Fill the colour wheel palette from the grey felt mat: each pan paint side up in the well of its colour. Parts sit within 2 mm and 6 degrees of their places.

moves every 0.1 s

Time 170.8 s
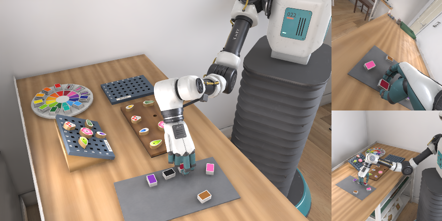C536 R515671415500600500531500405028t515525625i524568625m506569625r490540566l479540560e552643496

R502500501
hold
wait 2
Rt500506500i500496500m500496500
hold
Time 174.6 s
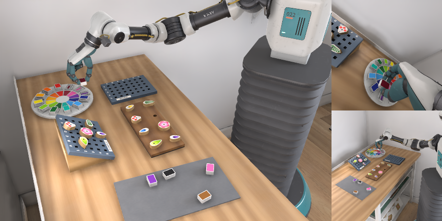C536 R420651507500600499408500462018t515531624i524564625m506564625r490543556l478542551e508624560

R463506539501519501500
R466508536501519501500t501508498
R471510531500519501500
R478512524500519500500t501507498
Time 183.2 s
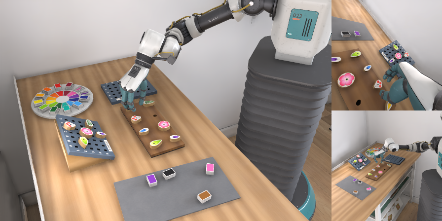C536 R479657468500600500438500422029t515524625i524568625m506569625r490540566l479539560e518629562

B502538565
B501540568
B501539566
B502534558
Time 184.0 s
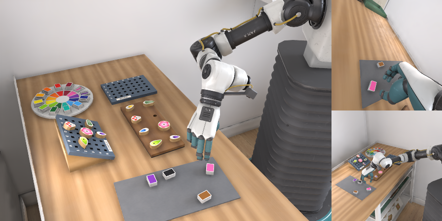C536 R531657414499600500465500406029t515524625i524568625m506569625r490540566l479539560e539628516

hold
hold
hold
hold
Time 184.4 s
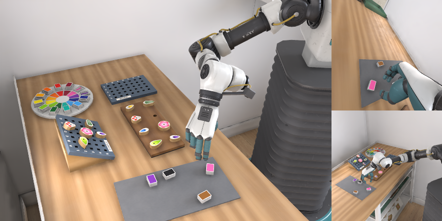C536 R530657415500600500465500406029t515524625i524568625m506569625r490540566l479539560e539628517

hold
hold
hold
R505499499500496500500t500495500i500506501m500506501
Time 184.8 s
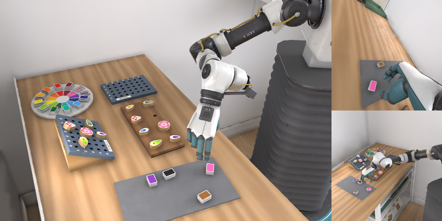C536 R531657415500600500465500406029t515524625i524568625m506569625r490540566l479539560e539628516

R509500498500492500500t500493500i500507501m500507501
R511504497500489500500t500494500i500506500m500506500
R509508497500487500500
R507514498499489500500
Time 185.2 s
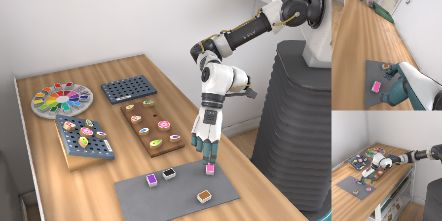C536 R534660414500600500479500402042t515518625i524575625m506575625r490540566l479539560e540630516

R504517499499493500500
R502516500
R501511500500499500500
R501506501
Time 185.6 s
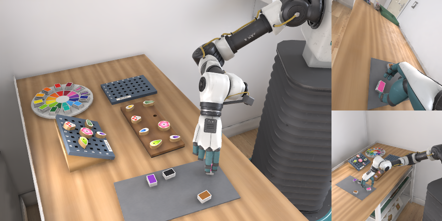C536 R535666413500600500486500401042t515518625i524575625m506575625r490540566l479539560e542634516

R501502501
R501499501500500500500
hold
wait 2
R501499500
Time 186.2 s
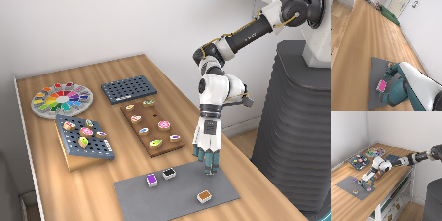C536 R535667413500600500486500401042t515518625i524575625m506575625r490540566l479539560e542634517

R500499499
hold
R500498500
hold
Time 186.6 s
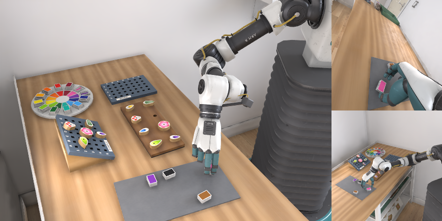C536 R535668413500600500486500401042t515518625i524575625m506575625r490540566l479539560e543635516

hold
R502502501
R503506502
R502508502
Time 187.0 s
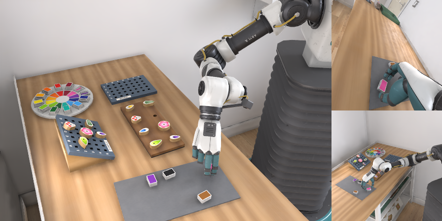C536 R535670413500600500486500401043t515518625i524575625m506575625r490540566l479539560e543636517

R501507501
hold
hold
hold
Rt500507500i500495500m500495500
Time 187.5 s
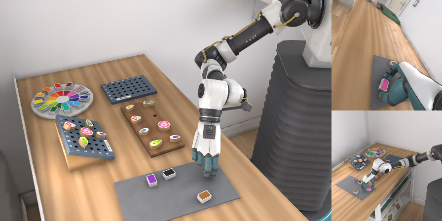C536 R535671413500600500486500401042t515518625i524575625m506575625r490540566l479539560e544637517

hold
Rm500495500
Rt500501500m500498500
Rt501505499i500498500m500498500
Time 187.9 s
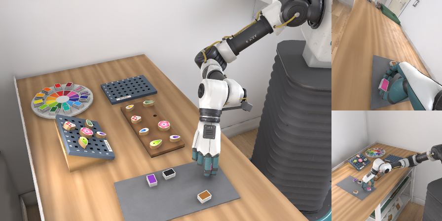C536 R535671413500600500486500401031t515524625i524570625m506570625r490540566l479539560e544637517

Rt501512497i499495499m500495498r500500498l500500498
Rt502518495i499492498m500492497r500500497
Rt501515496l501500497
R502494501t501513496m500493498r500500497
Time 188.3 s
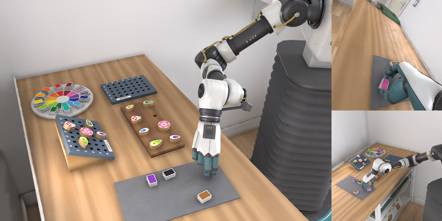C536 R535671413500600500486500401027t515527624i523569625m507569625r490540563l479539557e544637517

R502485501t500512497r500500497l501500498
R499473500l500500498
R496462500500499500500m499494498r500500497l500500498
R486460500t501512497i500494499l500500498
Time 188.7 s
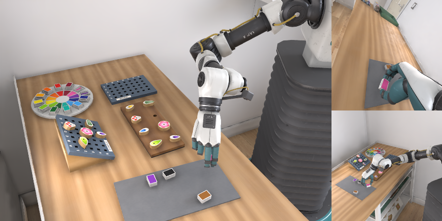C536 R533660413500600500487500401027t515527624i523569625m506569625r490540560l479539555e539629517

R472464501500498500500r500501497l500500498
R461473500500497500500t501511498l500501498
R456480500m500495499l500501498
R455486500500498500500
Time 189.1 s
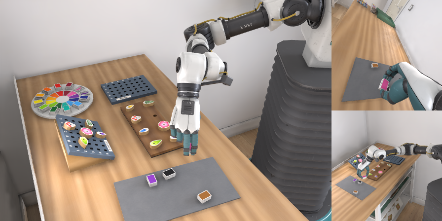C536 R516650413500600500489500401028t515526624i524569625m506569625r491541557l479540552e532614516

R455490500t501510498i499495499r499501499l500501499
R459493500500499500500t501509498i499496499
R466495500t501508498m500496499l500501499
R474497501500499501500t501507498r500501499
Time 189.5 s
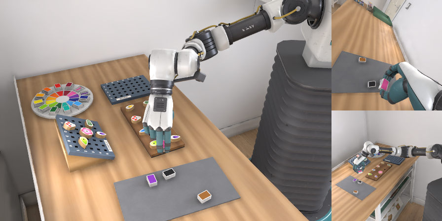C536 R500648412501600500491500400028t515526624i524569625m506569625r490542557l478541551e534617508

R483498501i500497499m500497499r500502499
R491498501
Rt501509498i500496499
Rt501510498i499495499m500495498
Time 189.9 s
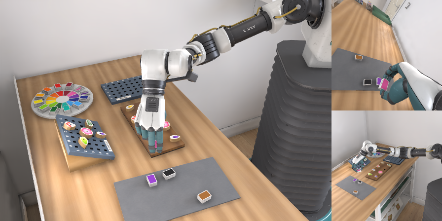C536 R496648412500600500492500400028t515526624i524569625m506569625r490543556l478542551e535618504

Rt501511497i499494499m500494498
hold
Rt501512497 B500500499
B501496493
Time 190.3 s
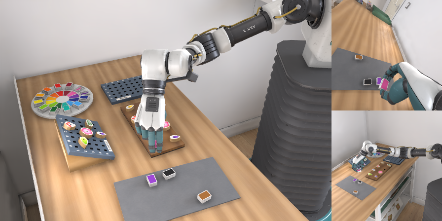C536 R495648413500600500491500400028t515526624i524569625m507569625r490543556l478542551e535618504

B503489481
B505481467
B506475454
B507469444
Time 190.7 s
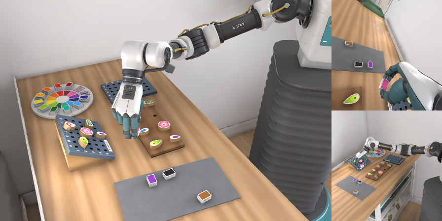C536 R475648430500600500480500402027t515526624i524569625m507569625r490543556l478542551e526618514

B508464436
B509461430
B509460427
R502497501t500511498 B508460427
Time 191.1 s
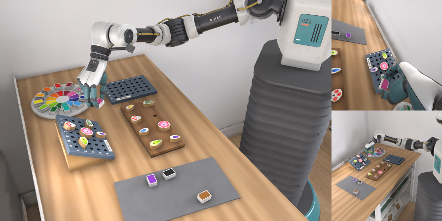C536 R441648470500600500460500409027t515526624i524569625m507569625r490543556l478542551e510618541

B508461430
B508465436
B507470445
Rt501510498i500496499m499495499 B506475455
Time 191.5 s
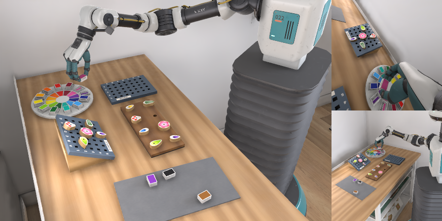C536 R420648510500600500443500418028t515526624i524569625m507569625r490543556l478542551e501618568

Rt501509498m499496499 B504482467
Rt501508498 B502490481
Rm500496499
hold
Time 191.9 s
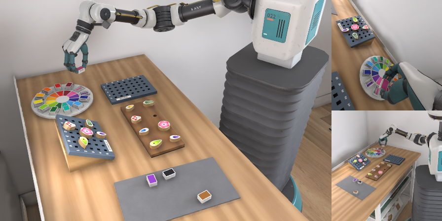C536 R417648521500600500439500421028t515526624i524569625m506569625r490543556l478542551e499618578

hold
hold
hold
hold
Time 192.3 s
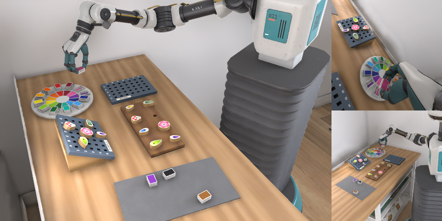C536 R417648521500600500439500421028t515526624i524569625m506569625r490543556l478542551e499618577

hold
hold
R496503503500498500500
R490511506500497500500
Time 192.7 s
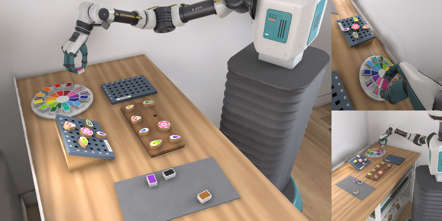C536 R415649522500600500441500419028t515526624i524569625m506569625r490543556l478542551e499618576

R489523505500496500500
R493530503500496501500
R498530502
R501524502
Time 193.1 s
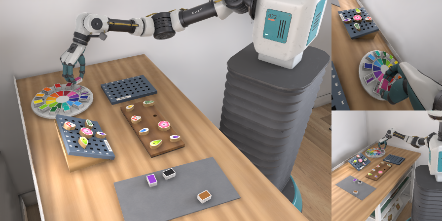C536 R412660523500600500444500417028t515526624i524569625m506569625r490543556l478542551e499623570

R502516501500499500500
R502510500
R502505500
R502502500
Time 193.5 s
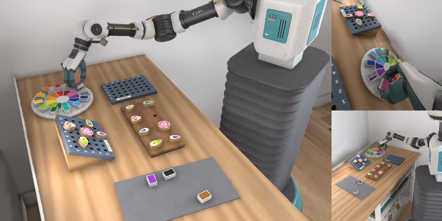C536 R412666523500600500445500417028t515526624i524569625m506569625r490543556l478542551e500625569

hold
hold
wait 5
R502499501500501500500
R501501501
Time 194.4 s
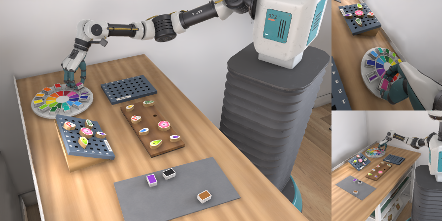C536 R412667523500600500444500417028t515526624i524569625m506569625r490543556l478542551e500625569

R501502501
R501502500
R502501500
R502500500
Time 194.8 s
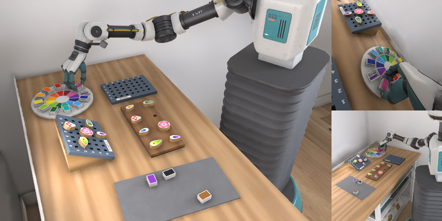C536 R412669523500600500444500417028t515526624i524569625m506569625r490543556l478542551e500625568

hold
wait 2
Rt501504499i500498500m500498499
Rt499500500i500499500m500499500
Rt500498500i500502500m500502500
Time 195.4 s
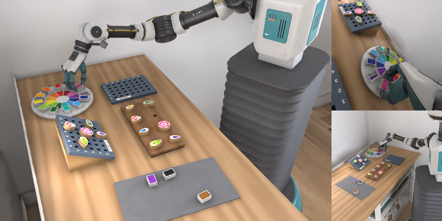C536 R412669523500600500444500417029t515525624i524569625m506569625r490543556l478542551e500625568

Rt500496500i500504500m500505500
Rt500496500i500505500m500505500
Rt500496500i500503500r500499501l500499501
Rt500497500r500499502
